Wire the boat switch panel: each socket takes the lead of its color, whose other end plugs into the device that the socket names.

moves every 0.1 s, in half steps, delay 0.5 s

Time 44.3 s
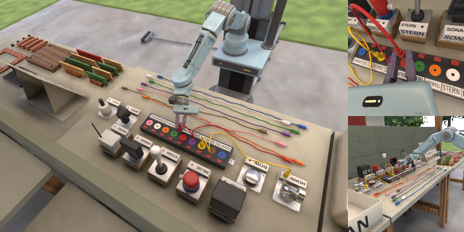C550 R492669367486548413401498515015e543602467

hold
R510508502
R518518505
R515518502
R506514500
R500512500
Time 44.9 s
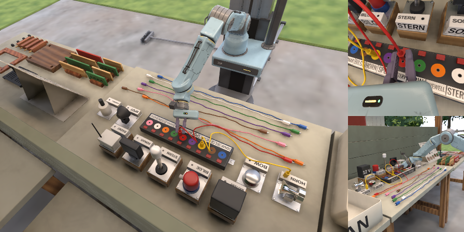C550 R491674367486548413401498515015e542605466

R500512500
R500516500
R500520500
R500518500
hold
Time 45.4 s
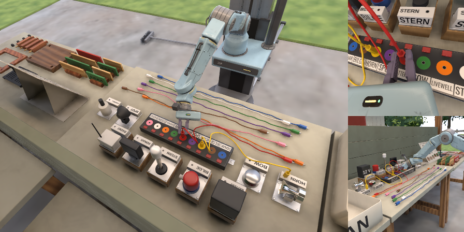C550 R494678368486548413401498515015e544606465

hold
R500520500
R500524500
R500528500
R500530500
